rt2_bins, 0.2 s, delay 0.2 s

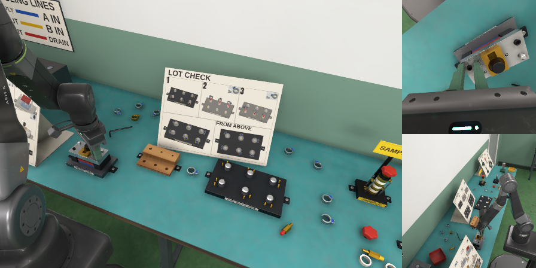R 380 78 81, 0 0 -100, 42 91 0, 17. Base. Camera -40 -415 716, 70 23 -68, 36 -93 5

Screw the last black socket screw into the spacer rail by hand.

0 128 127 128 128 128 144 255 128 128 128
